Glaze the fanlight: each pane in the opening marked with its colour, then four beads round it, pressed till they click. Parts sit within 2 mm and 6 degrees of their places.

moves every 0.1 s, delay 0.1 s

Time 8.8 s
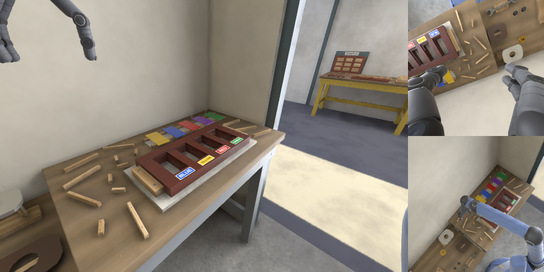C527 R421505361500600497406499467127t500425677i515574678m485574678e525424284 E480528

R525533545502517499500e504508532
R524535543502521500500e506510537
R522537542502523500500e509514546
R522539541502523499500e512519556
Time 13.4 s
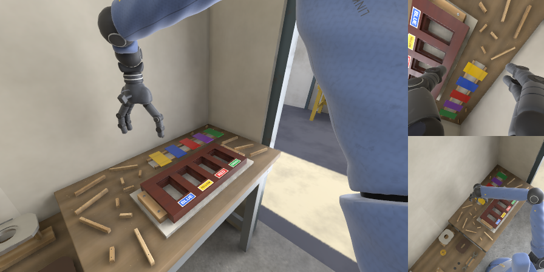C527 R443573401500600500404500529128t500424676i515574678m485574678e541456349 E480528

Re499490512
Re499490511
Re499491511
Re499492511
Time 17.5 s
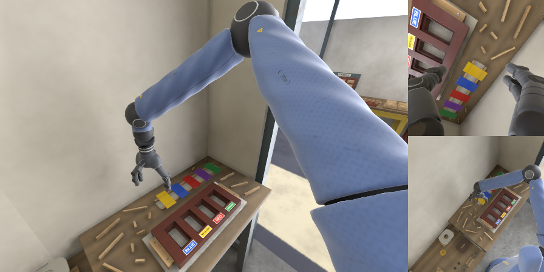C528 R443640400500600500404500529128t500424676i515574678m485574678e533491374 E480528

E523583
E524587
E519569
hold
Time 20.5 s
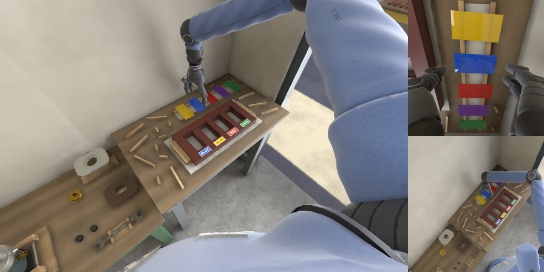C552 R490667446500600500439500579128t500424676i515574678m485574678e569528389 E487553

R500522498
R500517499
R499511498
R498506498
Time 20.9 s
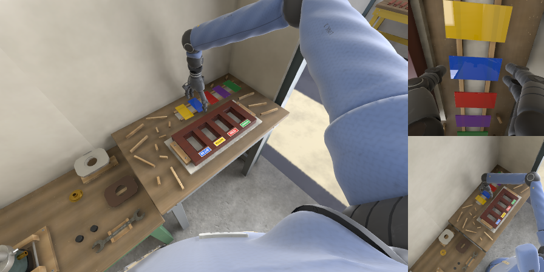C553 R491677446500600500439500579128t500424676i515574678m485574678e569538389 E487553

hold
hold
R500498499
hold
hold
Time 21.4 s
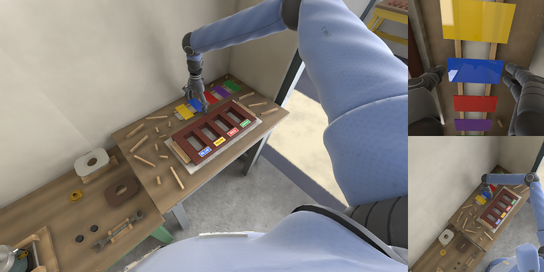C553 R490679446500600500439500579128t500424676i515574678m485574678e569539390 E487553

hold
Rt500506500i500492500m500492500
Ri500489500m500489500
Rt500510500i500495500m500495500
Rt500503500i500495500m500495500
Rt500499500i500498500m500498500
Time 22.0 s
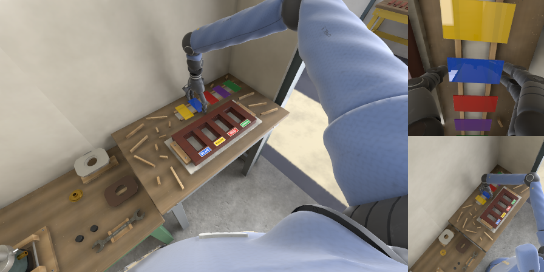C553 R490679446500600500439500579115t500430676i515568678m485568678e569539390 E487553

Rt500501501i500494501m500494501
Rt500505502i500494501m500494501
Rt500507502i500496501m500495501
R499495498t500509501i500494500m500494500
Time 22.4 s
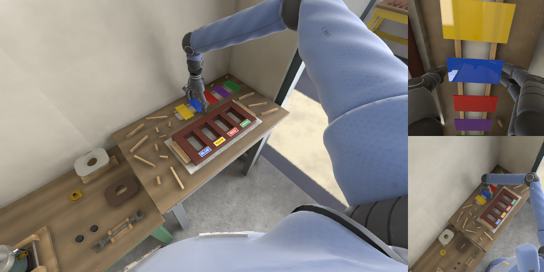C553 R490678446500600500439500579115t500428677i515565678m485565678e569539390 E487553

R499489498
R500479498i500493500m500493500
R499468496e503484498
R498465487501499501500e510478496
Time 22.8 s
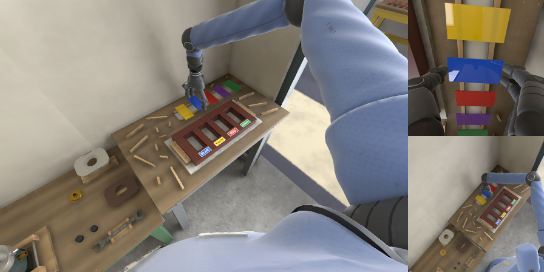C553 R491672446500600500439500579114t500429677i515565678m485565678e571536389 E487553

R497468474
R497476458502500501500
R495487445503499502500e526493495
R494494438504499504500e526497495
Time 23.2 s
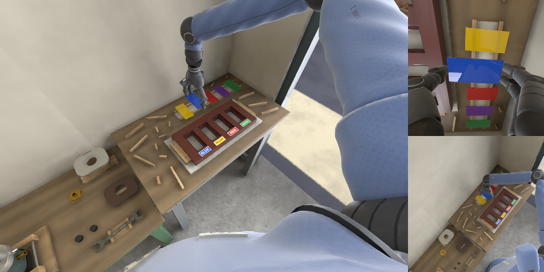C553 R489660433498600504439496579114t500429677i515565678m485565678e579526387 E487553

R493497435504499504500e524499495
R493499435503499504500e518503496
R492500435503499503500e513505498
R493499439503499503500e507505499
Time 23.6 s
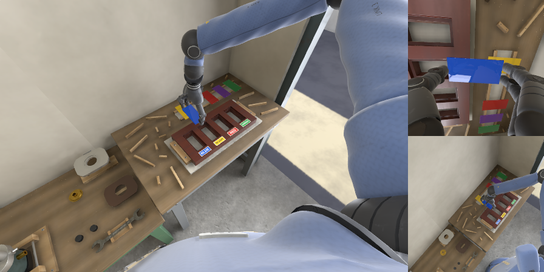C552 R487659406492599511438487577114t500429677i515565678m485565678e589524385 E487553

R494499446502499503500e504502499
R496502457501499502500
R497506469
R498509482
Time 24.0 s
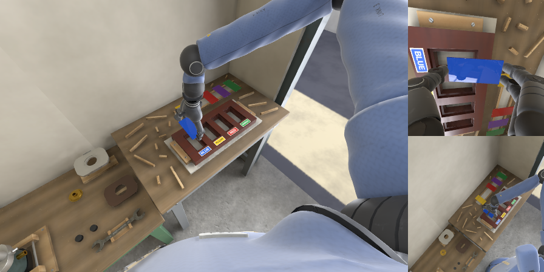C552 R485660384488598514437481576114t500429677i515565678m485565678e589526386 E487553

R499510492
R499508498
hold
hold
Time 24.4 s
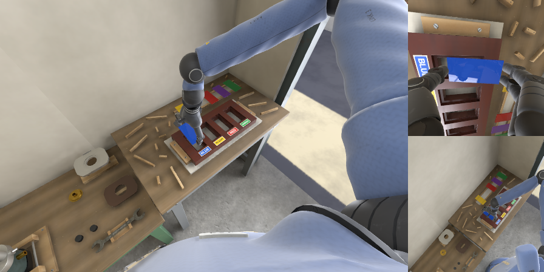C552 R484664382489598514437482576114t500429677i515565678m485565678e589529386 E487553

hold
R500501499497499503500
R500505500495498505500
R501507501495498506500
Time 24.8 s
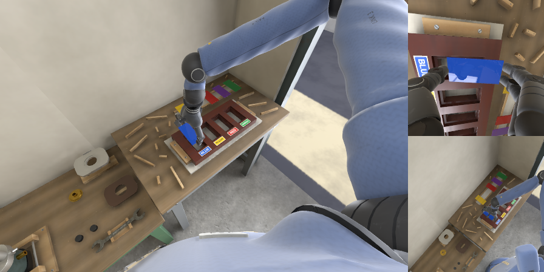C552 R485665382486598511437483576114t500429677i515565678m485565678e591530386 E487553

R500507501496499505500
R500505501498499503500
R500502499
R499502498502501497500e490497503
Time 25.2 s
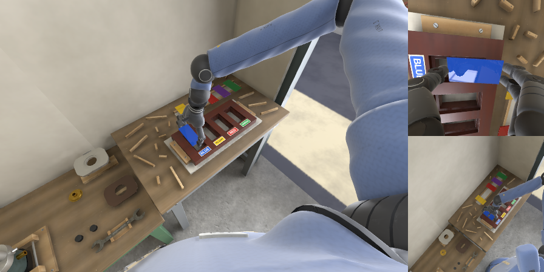C552 R484668382480598506436483575114t500429677i515565678m485565678e598535384 E487553

R499503498505502494500
R497503498506502494500
R498503497504501495500
R499500498502500497500
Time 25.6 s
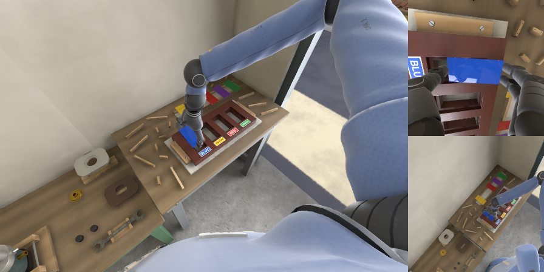C552 R485671382488599512437483576114t500429677i515565678m485565678e589534387 E487553

hold
R500499499501500499500
hold
hold
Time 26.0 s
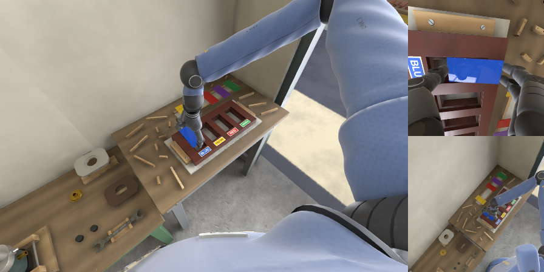C552 R485671382490599513437483575114t500429677i515565678m485565678e587533387 E487553

Rt500506500i500495500m500495500
Rt500502500i500498500m500498500
Rt500499500i500501500m500501500
Rt500498500i500502500m500502500
Rt500497500i500504500m500504500
Rt500496500i500505500m500505500
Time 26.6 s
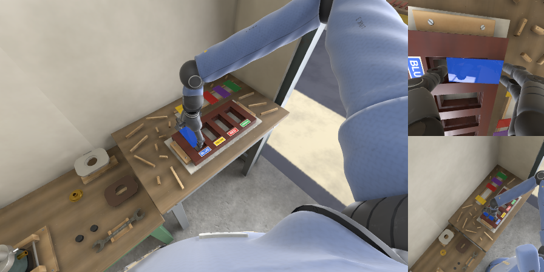C552 R485671382490599513437483575118t500427676i515566678m485566678e587533387 E487553

Rt500498500i500506500m500506500
Rt500501500
Rm500502500
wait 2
R498496500496500496500
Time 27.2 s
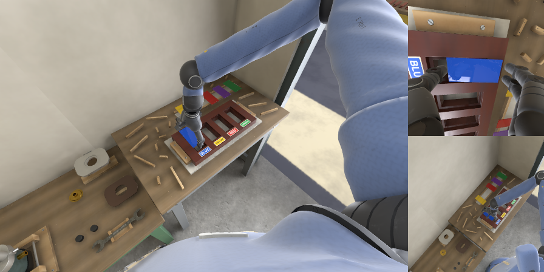C552 R485671382490599513437483575124t500426676i515572678m485572678e587533387 E487553

R497492500491500493500
R498490499489500491500
R501491496490500491500
R506494490494501495500e492494500
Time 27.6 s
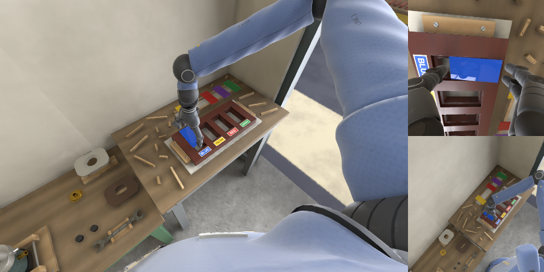C552 R485668382500600501436499576124t500426676i515572678m485572678e579530388 E487553

R510497486498501498500
R513499483
R512499483
R510499486
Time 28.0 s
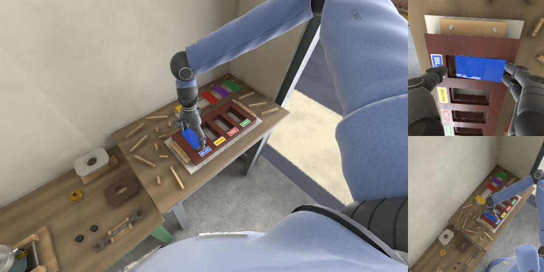C552 R489667377503600498436504577124t500426676i515573678m485572678e581528387 E487553

R507499489
R504500492
R503499493
hold
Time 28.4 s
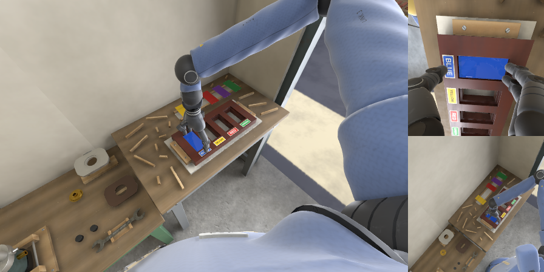C552 R492667372503600498436504577124t500426676i515573678m485572678e584529387 E487553

hold
hold
R498493502t500498500i500502500m500502500
R496487507
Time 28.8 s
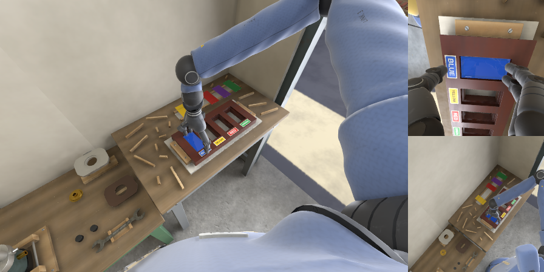C552 R493667372503600497436504577124t500426676i515573678m485572678e584529387 E487553

R492484521e498488498
R487485537e494488499
R482490551501501501500e490496501
R479495559502502501500e485501503
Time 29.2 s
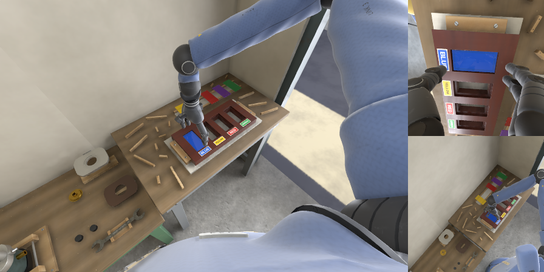C552 R490661381503600497436504577128t500424676i515574678m485574678e583524387 E487553

R479498562502502501500e481504504
R478499561502502501500e479505504
R479499560502502501500e476506504
R480499557502502501500e474507504
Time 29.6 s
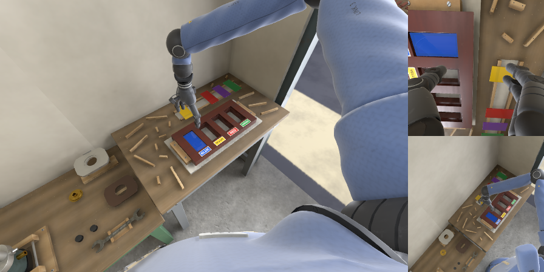C552 R480660411501600498439502579128t500424676i515574678m485574678e572525388 E487553

R483500548502502501500e475510504
R486502537e478510503
R491505523e484509502
R495506512
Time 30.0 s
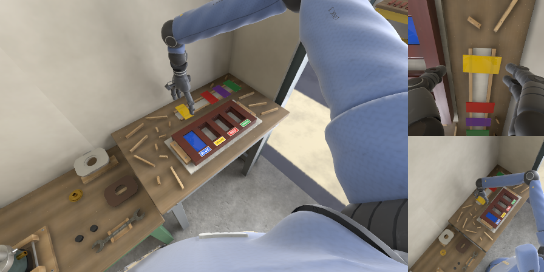C553 R474661429500600499440501580128t500424676i515574678m485574678e564527389 E487553

R498504504502500500500
hold
hold
R506498501
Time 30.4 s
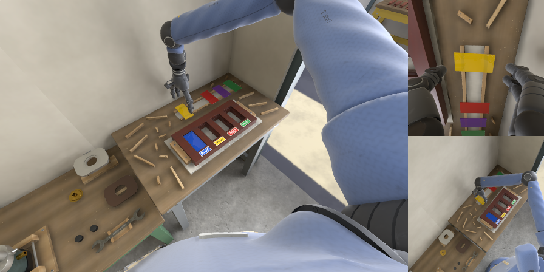C553 R472663432500600500441500580128t500424676i515574678m485574678e561529389 E487553

R515499504
R525499508
R531498510e520501499
R525498508e517498498
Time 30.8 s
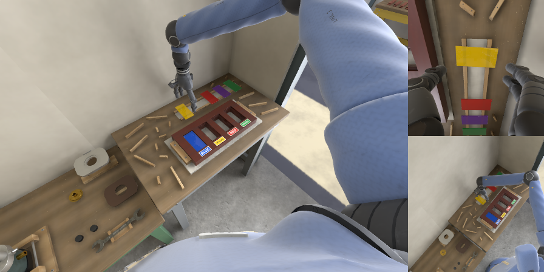C552 R479663435500600500441500580128t500424676i515574678m485574678e567529389 E487553

R515498504
R505498500
R501498499
hold
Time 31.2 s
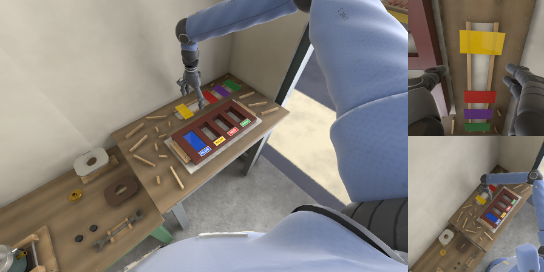C553 R486663438500600500441500580128t500424676i515574678m485574678e572527388 E487553

hold
hold
hold
R492498497
